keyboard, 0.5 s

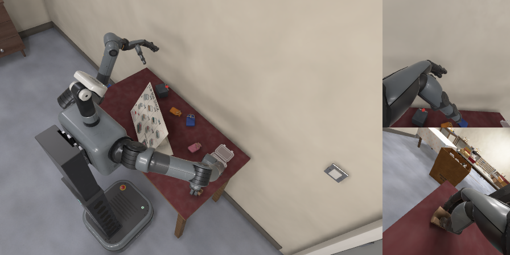R 179 1459 572, 3 100 -2, -61 0 -80, 13, tips 18 35 121, 25 64 124, 6 64 123, -13 40 59. L -138 969 1169, 72 62 -31, -50 16 -85, 96, tips 17 13 122, 29 -106 123, 6 -107 125, -18 -107 121. Base. Camera 1476, 8 81 58, 100 -10 0

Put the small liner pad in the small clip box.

R> r18 z6 thumb 0 -3 1 index 0 1 1 middle 0 1 1 ring 0 0 2
